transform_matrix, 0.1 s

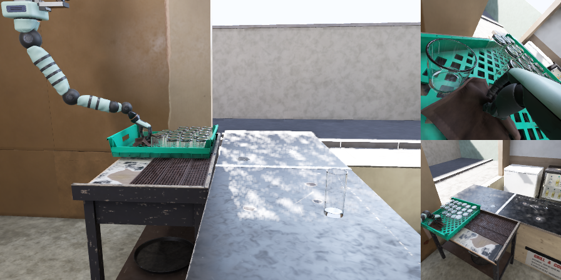R 565 235 18, 0 0 -100, 93 36 0, 3, tips 17 36 125, 21 56 124, 5 54 124, -11 53 120, -30 54 109. Base. Camera 1194 -1801 479, -9 97 -22, 100 10 0
matrix: -0.362 0.932 -0.004 0.565 0.932 0.362 -0.001 0.235 0.000 -0.004 -1.000 0.018; gripper: 0.003; thumb: 0.017 0.036 0.125; index: 0.021 0.056 0.124; middle: 0.005 0.054 0.124; ring: -0.011 0.053 0.120; little: -0.030 0.054 0.109
base: 0.000 0.000 0.000

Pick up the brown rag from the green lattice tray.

matrix: -0.363 0.932 -0.004 0.565 0.932 0.363 -0.001 0.235 0.000 -0.004 -1.000 0.065; gripper: 0.002; thumb: 0.015 0.039 0.124; index: 0.022 0.060 0.125; middle: 0.005 0.052 0.125; ring: -0.011 0.052 0.122; little: -0.029 0.050 0.109
